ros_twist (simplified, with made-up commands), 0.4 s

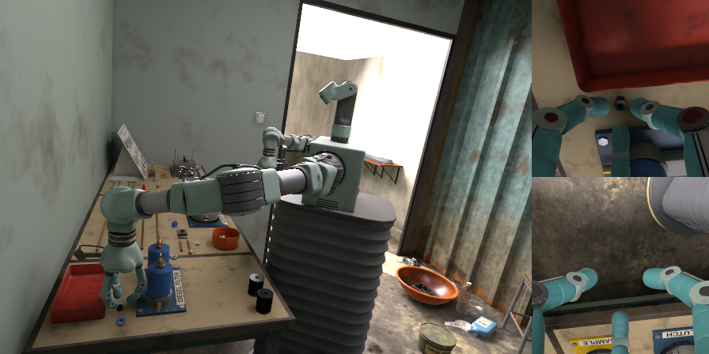R 351 -310 132, 0 0 -100, 5 100 0, 50, tips 0 -33 147, 28 17 146, -28 16 146. L 442 574 34, 0 0 -100, 86 -51 1, 24, tips 0 20 147, 18 -10 147, -18 -10 147. Base. Camera -29 1157 550, 24 -94 -24, -95 -28 13

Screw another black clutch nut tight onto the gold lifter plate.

right_twist: {linear: {x: 0.000, y: 0.000, z: 0.000}, angular: {x: 0.00, y: 0.00, z: 0.00}}
right_gripper: {position: 0.050}
right_thumb: {thumb_x: 0.000, thumb_y: 0.000, thumb_z: 0.000}
right_index: {index_x: 0.000, index_y: 0.000, index_z: 0.000}
right_middle: {middle_x: 0.000, middle_y: 0.000, middle_z: 0.000}
left_twist: {linear: {x: 0.004, y: -0.002, z: -0.034}, angular: {x: 0.01, y: 0.02, z: 0.02}}
left_gripper: {position: 0.017}
left_thumb: {thumb_x: 0.000, thumb_y: -0.006, thumb_z: -0.001}
left_index: {index_x: -0.011, index_y: 0.007, index_z: -0.003}
left_middle: {middle_x: 0.008, middle_y: 0.005, middle_z: -0.002}
cmd_vel: {linear: {x: 0.000, y: 0.000}, angular: {z: 0.000}}
